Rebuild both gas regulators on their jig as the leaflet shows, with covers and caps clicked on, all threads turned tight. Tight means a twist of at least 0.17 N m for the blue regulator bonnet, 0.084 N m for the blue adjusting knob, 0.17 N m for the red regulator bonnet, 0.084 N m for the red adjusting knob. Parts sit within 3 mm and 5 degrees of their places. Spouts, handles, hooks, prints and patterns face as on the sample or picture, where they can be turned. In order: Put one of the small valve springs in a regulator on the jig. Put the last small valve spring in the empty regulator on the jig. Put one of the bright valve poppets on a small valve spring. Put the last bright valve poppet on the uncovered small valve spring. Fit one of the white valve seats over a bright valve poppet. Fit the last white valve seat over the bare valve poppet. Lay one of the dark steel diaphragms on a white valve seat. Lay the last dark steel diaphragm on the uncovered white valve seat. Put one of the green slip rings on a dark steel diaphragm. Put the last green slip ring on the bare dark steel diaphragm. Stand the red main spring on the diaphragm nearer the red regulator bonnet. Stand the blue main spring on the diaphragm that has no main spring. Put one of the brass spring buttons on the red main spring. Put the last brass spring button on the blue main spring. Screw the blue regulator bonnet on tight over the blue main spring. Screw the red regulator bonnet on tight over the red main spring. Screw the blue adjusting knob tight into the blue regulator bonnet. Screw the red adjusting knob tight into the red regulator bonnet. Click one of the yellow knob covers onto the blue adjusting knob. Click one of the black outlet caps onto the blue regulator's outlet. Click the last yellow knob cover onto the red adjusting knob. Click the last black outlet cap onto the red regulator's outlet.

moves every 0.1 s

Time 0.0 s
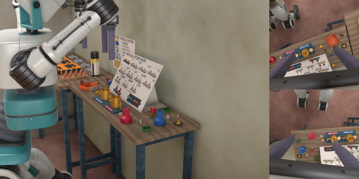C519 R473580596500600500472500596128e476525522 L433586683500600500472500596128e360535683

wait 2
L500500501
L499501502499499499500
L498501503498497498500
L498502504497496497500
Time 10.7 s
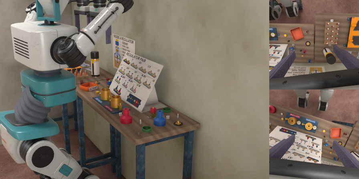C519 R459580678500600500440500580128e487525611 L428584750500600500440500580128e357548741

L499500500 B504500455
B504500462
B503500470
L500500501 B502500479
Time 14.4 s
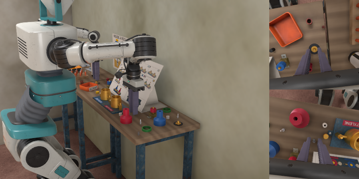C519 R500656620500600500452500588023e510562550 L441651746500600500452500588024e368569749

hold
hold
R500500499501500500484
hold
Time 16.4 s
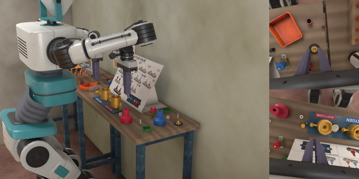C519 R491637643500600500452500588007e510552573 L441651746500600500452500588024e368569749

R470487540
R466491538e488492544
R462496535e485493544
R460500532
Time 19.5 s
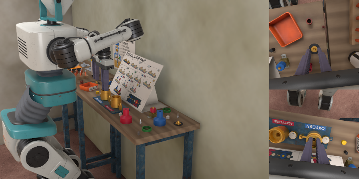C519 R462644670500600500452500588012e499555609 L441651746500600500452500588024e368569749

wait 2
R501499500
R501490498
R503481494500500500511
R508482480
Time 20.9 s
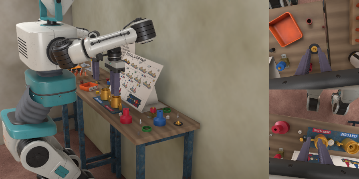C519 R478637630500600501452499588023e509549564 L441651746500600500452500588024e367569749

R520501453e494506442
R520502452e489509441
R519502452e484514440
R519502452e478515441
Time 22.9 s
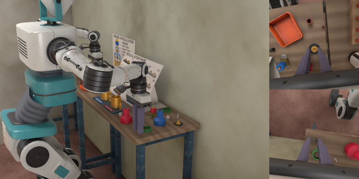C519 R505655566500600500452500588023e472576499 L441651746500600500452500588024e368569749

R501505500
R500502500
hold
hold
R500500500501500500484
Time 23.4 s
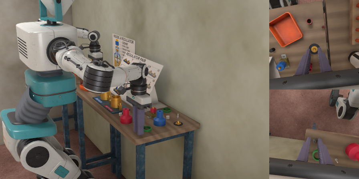C519 R505656566500600500452500588023e473575500 L441651746500600500452500588024e368569749

hold
R500500500500500500500
hold
hold
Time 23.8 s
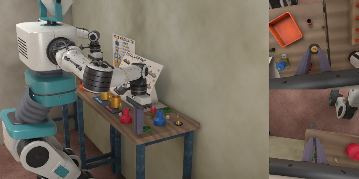C519 R505656566500600500452500588008e472576499 L441651746500600500452500588024e368569749

hold
R500500500500500500497
hold
hold
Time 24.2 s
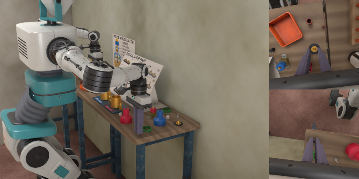C519 R505656566500600500452500588007e472576499 L441651746500600500452500588024e368569749

R499489505
R499478512
R497475527
R496476541
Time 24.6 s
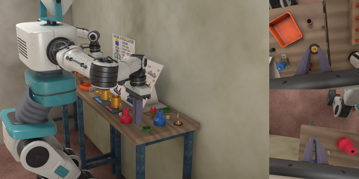C519 R504647575500600500452500588007e477573502 L441651745500600500452500588024e368569749

R495478548
R493480550
R491482551e538473546
R490484551e533473548
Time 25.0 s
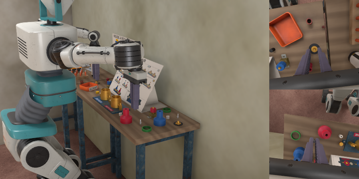C519 R501638597500600499452501588007e496562520 L441651746500600500452500588024e368569749

R487486551e528478551
R483489550e523482551
R479492549e518483553
R476494548e514487555
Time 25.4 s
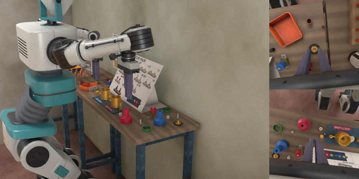C519 R494634616500600499452501588007e507553544 L441651746500600500452500588024e368569749

R472497547e510490555
R471501545e505492556
R473507541e502497552
R477513535e500503545
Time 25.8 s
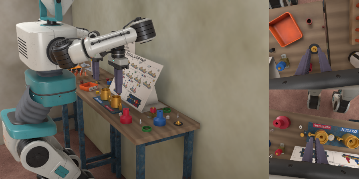C519 R480635638500600499452501588007e509549569 L441651746500600500452500588024e368569749

R485519522e500508530
R494521509
R499513502
hold
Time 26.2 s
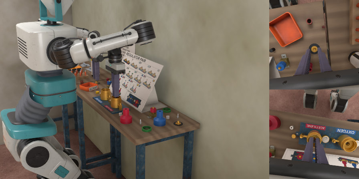C519 R478642642500600500452500588007e510553578 L441651746500600500452500588024e368569749

R500500500
hold
R500501500
R500503500
R501504501
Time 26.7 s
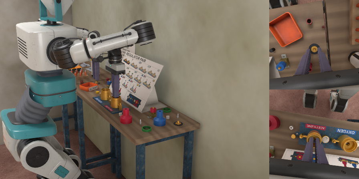C519 R478643642500600500452500588007e510553578 L441651746500600500452500588024e368569749

R501504501
R500503500
R500502500
hold
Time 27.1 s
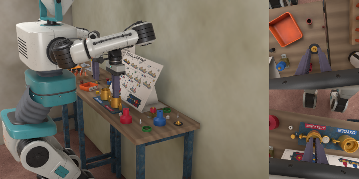C519 R478644642500600500452500588007e510554578 L441651746500600500452500588024e368569749

hold
hold
R500500499
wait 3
R500500500500500500505
hold
hold
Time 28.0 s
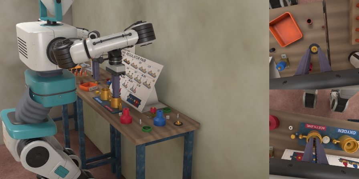C519 R478644642500600500452500588007e510554578 L441651746500600500452500588024e368569749

hold
hold
hold
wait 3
R500498500
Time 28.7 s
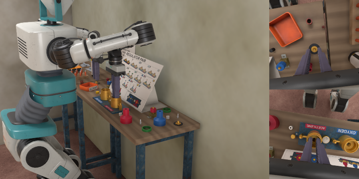C519 R478644642500600500452500588012e510554578 L441651746500600500452500588024e368569749

R501491498
R503484494500500500509
R509485484
R517492473
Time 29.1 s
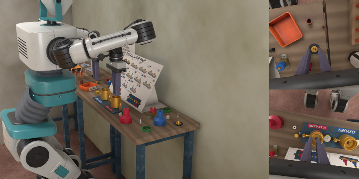C519 R480639639500600500452500588012e510552573 L441651746500600500452500588024e368569749

R522501464
R525508459e497505453
R525511458
R525511459
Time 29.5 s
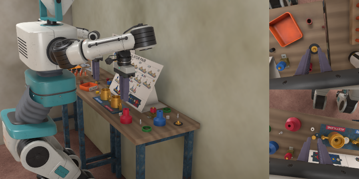C519 R490641622500600501452499588021e509554551 L441651746500600500452500588024e368569749

R525511458
R525511458
R525511459
R524511462e481510463
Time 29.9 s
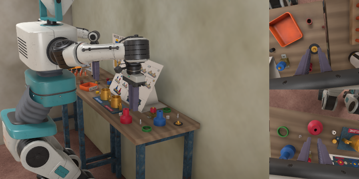C519 R501646603500600501452499588021e502561530 L441651746500600500452500588024e367569749

R518510470
R512508480
R506505490
hold
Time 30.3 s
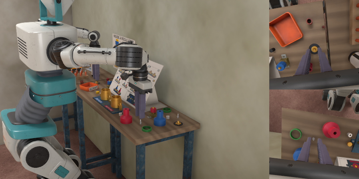C519 R507649594500600501452499587021e497564521 L441651746500600500452500588024e367569749

R500500500
hold
R500501500
R501506500
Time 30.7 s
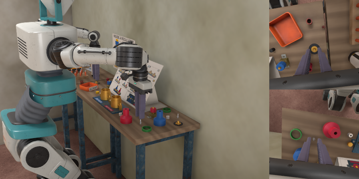C519 R507650594500600500452500588021e497564521 L441651746500600500452500588024e368569749

R502511500
R502510500
R501506500
hold
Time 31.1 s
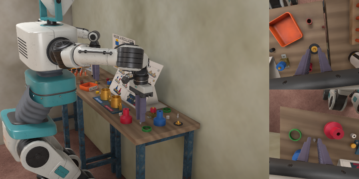C519 R508654593500600500452500588021e498565522 L441651746500600500452500588024e368569749

hold
R500499500500500500478
hold
hold
hold
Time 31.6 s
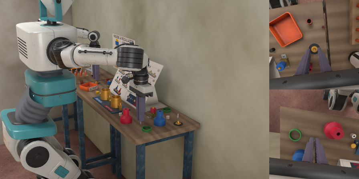C519 R508653593500600500452500588007e498565522 L441651746500600500452500588024e368569749

hold
hold
hold
hold
R498490505
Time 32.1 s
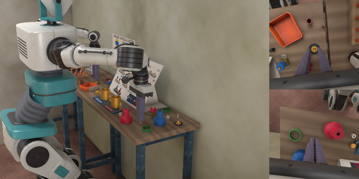C519 R508653594500600500452500588003e498565522 L441651746500600500452500588024e368569749

R496480513
R491478527
R487480540e520482539
R485482547e521481549
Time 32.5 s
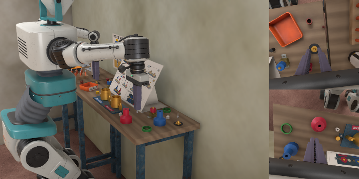C519 R504644605500600500452500588003e503559532 L441651746500600500452500588024e368569749

R484484549e517482550
R482487549
R480488549
R477489548
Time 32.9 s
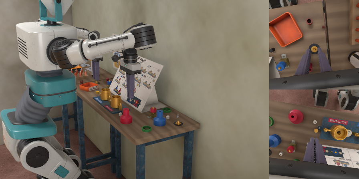C519 R495637629500600499452501588003e509553555 L441651746500600500452500588024e368569749

R474491547
R472493545e498491550
R470495543e494492550
R467497542e491496550
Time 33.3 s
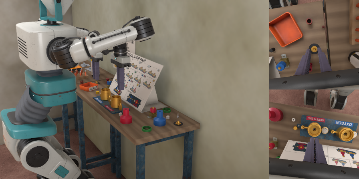C519 R482635649500600499452501588003e509549579 L441651746500600500452500588024e368569749

R464499541e488499549
R464500539e485500547
R465502537e483502544
R471506531e484504536
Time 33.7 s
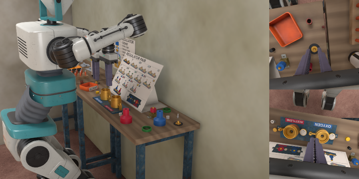C519 R466635666500600499452501588003e502549600 L441651746500600500452500588024e368569749

R480511522
R490516511
R497519504
R500513500
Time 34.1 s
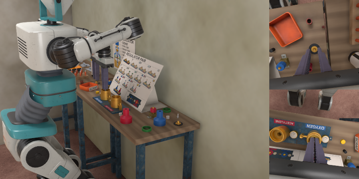C519 R462642670500600500452500588003e499553608 L441651746500600500452500588024e368569749

hold
hold
hold
R500501500
hold
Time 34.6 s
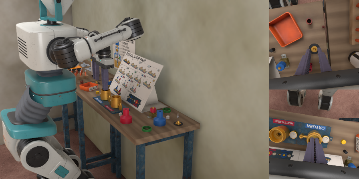C519 R462643670500600500452500588003e499554608 L441651746500600500452500588024e368569749

R500501501
hold
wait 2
R500501499
R501503499
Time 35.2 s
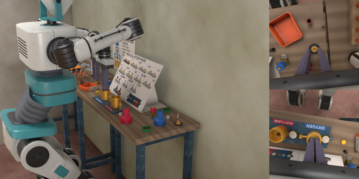C519 R462643670500600500452500588003e499554608 L441651746500600500452500588024e368569749

hold
R500501500
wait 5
R500500501500500500510
R500500501500500500509
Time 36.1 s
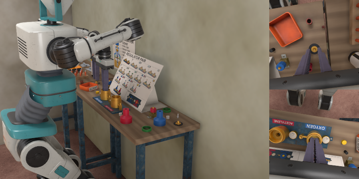C519 R462644670500600500452500588003e499554608 L441651746500600500452500588024e368569749

hold
hold
hold
hold
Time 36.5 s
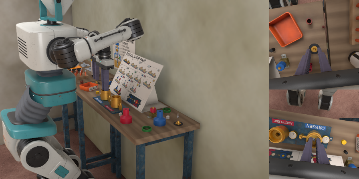C519 R462644670500600500452500588012e499554609 L441651746500600500452500588024e368569749

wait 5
R501499499
R503493496
R508487491500500500510
R519488480
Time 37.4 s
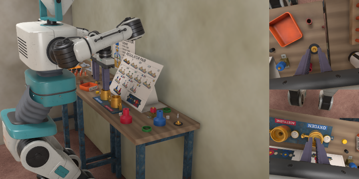C519 R464641668500600500452500588012e500553606 L441651746500600500452500588024e368569749

R528493470
R534498463500500499500
R536499460e514495454
R536500460500500499500
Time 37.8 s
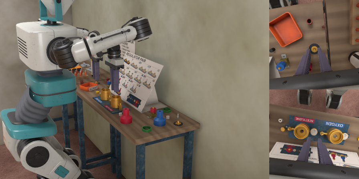C519 R478639653501600501452500588022e507551587 L441651746500600500452500588024e368569749

R536500461500500499500
R536500460
R537500461500500499500
R537501461500500498500e498502453
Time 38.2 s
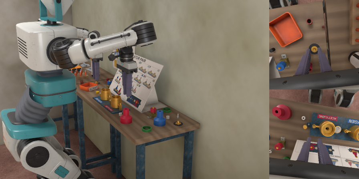C519 R494639636502600502452499588022e510552564 L441651746500600500452500588024e367569749

R538501462e495502456
R539501463e494507459
R541502465500500499500e492508462
R543504468500500498500e492508469
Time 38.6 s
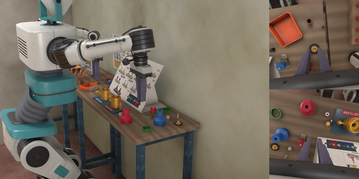C519 R512640619503600503451499587022e507555544 L441651746500600500452500588024e368569749

R546505472e494509478
R549508479e497508487
R550511486500500499500e501507499
R550513495500500498500e505506510
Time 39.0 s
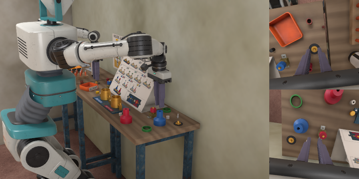C519 R533643609504600503452499587022e506559538 L441651746500600500452500588024e367569749

R548513501
R538513504
R526511504
R514506503
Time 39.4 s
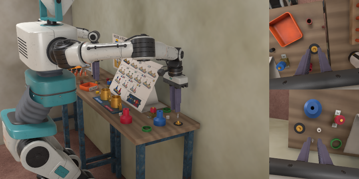C519 R550649610505600503452500587022e509562546 L441651746500600500452500588024e368569749

hold
hold
hold
R501500500
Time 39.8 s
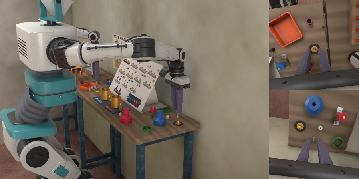C519 R551649610506600503452500587022e509562546 L441651746500600500452500588024e368569749

R502501500
R502502500
R501504500
R501507500
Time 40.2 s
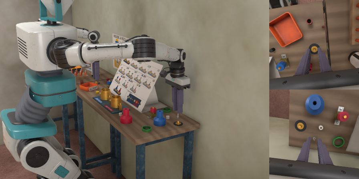C519 R552650610506600503452500587022e509563547 L441651746500600500452500588024e368569749

R501509500
R500508500
R499505500
hold
